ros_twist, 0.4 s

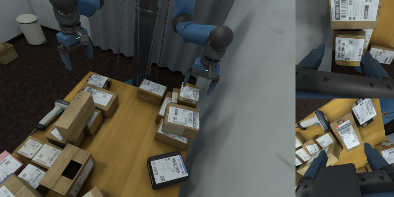R 568 -52 285, 1 1 -100, -96 27 -1, 94. L 455 436 240, 6 0 -100, -5 -100 0, 94. Camera 992 348 712, -63 -14 -77, -34 94 11

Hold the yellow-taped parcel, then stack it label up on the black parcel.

right_twist: {linear: {x: 0.000, y: 0.000, z: 0.000}, angular: {x: 0.00, y: 0.00, z: 0.00}}
right_gripper: {position: 0.094}
left_twist: {linear: {x: -0.076, y: -0.029, z: 0.008}, angular: {x: 0.00, y: -0.54, z: 0.20}}
left_gripper: {position: 0.094}
